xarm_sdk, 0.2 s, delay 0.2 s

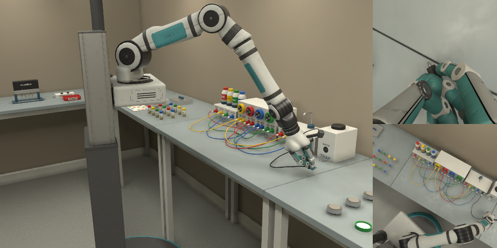R 656 -353 39, 44 -15 -88, -84 27 -47, 17, tips 0 29 92, 14 -3 149, -2 -7 133, 7 -12 113, -13 -3 149. Base. Camera -125 -1477 578, 25 93 -27, 96 -27 -3
arm.set_servo_cartesian([655.6, -353.0, 38.9, -152.1, -0.3, -108.1])
arm.set_gripper_position(91)
arm.move_thumb(0.0, 28.8, 92.4)
arm.move_index(13.9, -3.2, 148.5)
arm.move_middle(-1.6, -6.5, 133.1)
arm.move_ring(7.1, -11.7, 112.9)
arm.move_little(-13.0, -2.9, 148.6)
base.move(0.0, 0.0, 0.0)

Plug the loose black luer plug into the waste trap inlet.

arm.set_servo_cartesian([679.9, -318.4, 36.8, -151.6, 2.6, -90.4])
arm.set_gripper_position(99)
arm.move_thumb(0.0, 27.0, 97.6)
arm.move_index(11.5, -3.0, 146.8)
arm.move_middle(-2.2, -7.0, 132.4)
arm.move_ring(10.1, -13.7, 106.7)
arm.move_little(-10.4, -2.6, 147.3)
base.move(0.2, 0.0, 0.0)
